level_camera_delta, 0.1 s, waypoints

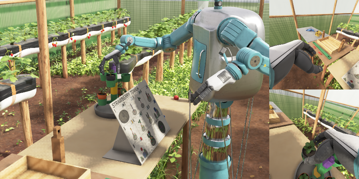R -139 514 1964, 4 87 -48, -100 -1 -10, 67, tips 15 4 124, 21 87 126, 4 86 126. L 227 409 1205, -54 76 35, 55 0 84, 53, tips 15 -13 124, 21 -81 125, 4 -81 125. Base. Camera 1520, 0 30 95, 100 0 0

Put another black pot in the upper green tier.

R496454512500500500504t500500500i500503500m500504500 L500500500500500500499t500500500i500500500 B500500500
